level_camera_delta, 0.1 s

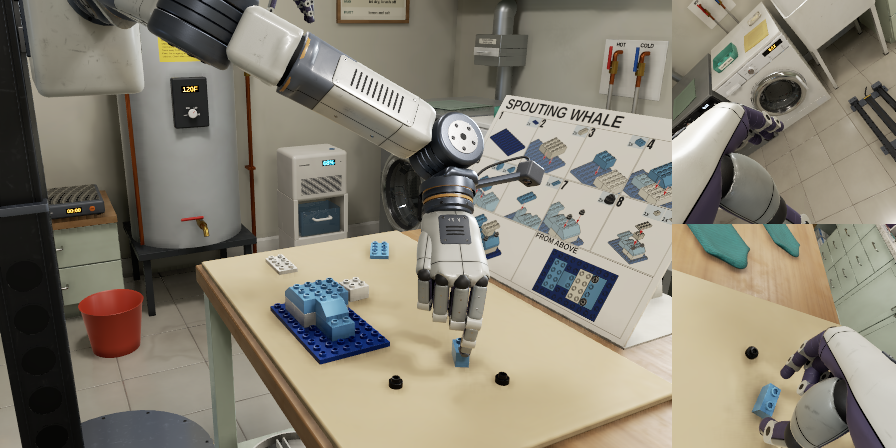R 146 342 640, 0 100 0, -3 0 -100, 28, tips 15 17 124, 15 77 125, 6 43 74, -10 40 66, -21 40 59. L -117 -10 1642, 0 100 0, -89 0 -45, 96, tips 15 12 123, 21 -106 124, 4 -106 125, -13 -107 122, -28 -104 102. Base. Camera 390, 0 31 95, 100 0 0

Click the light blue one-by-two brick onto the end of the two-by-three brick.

R500514500500500500501t500500500i500500500m500500500r500501499l500500500 L500500500
